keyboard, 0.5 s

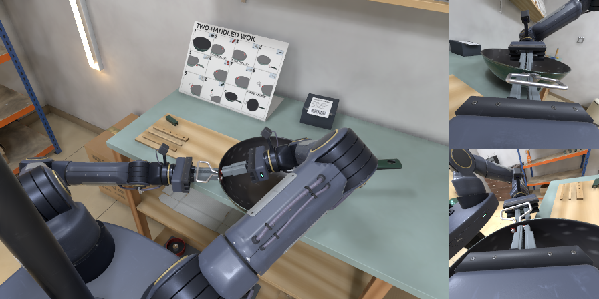R 8 663 638, -94 35 4, 11 18 98, 4. L -25 678 640, 100 -2 -3, -3 -10 -99, 11. Base. Camera 746, 0 67 74, 100 0 0

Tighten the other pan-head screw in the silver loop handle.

R> r1 z6 L> d1 k3 e1
